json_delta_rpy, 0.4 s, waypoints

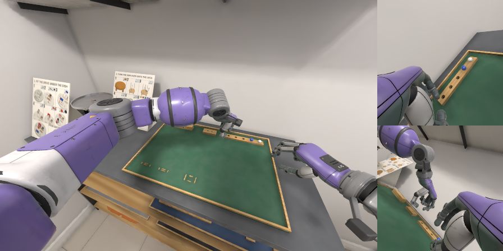R 536 -108 113, 44 43 -79, 57 55 62, 26, tips 15 26 124, 24 67 125, 6 68 125, -10 40 66. L 650 75 72, 7 2 -100, -96 28 -6, 13, tips 17 -27 106, 17 -66 108, 7 -44 74, -10 -40 66. Base. Head 26 35. Camera 179 38 432, 73 35 -58, 43 -90 0

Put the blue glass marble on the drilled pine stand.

{"right": {"position": {"x": -0.2, "y": 0.0, "z": -0.1}, "rotation": {"roll": 0.1, "pitch": 0.0, "yaw": 0.1}, "thumb": {"thumb_x": 0.4, "thumb_y": -0.1, "thumb_z": -0.5}, "index": {"index_x": 0.0, "index_y": 0.2, "index_z": 0.0}, "middle": {"middle_x": 0.0, "middle_y": 0.2, "middle_z": 0.1}, "ring": {"ring_x": 0.0, "ring_y": 0.0, "ring_z": 0.7}}, "left": {"position": {"x": 73.8, "y": -97.9, "z": -27.5}, "rotation": {"roll": -1.0, "pitch": 3.4, "yaw": 0.2}, "thumb": {"thumb_x": 0.0, "thumb_y": 0.1, "thumb_z": 0.0}, "middle": {"middle_x": 0.0, "middle_y": 0.0, "middle_z": -0.5}, "ring": {"ring_x": 0.0, "ring_y": 0.0, "ring_z": 0.1}}, "base": {"forward": 0.1, "left": 0.2, "turn_left": 0.0}, "head": {"pan": -0.2, "tilt": 0.0}}
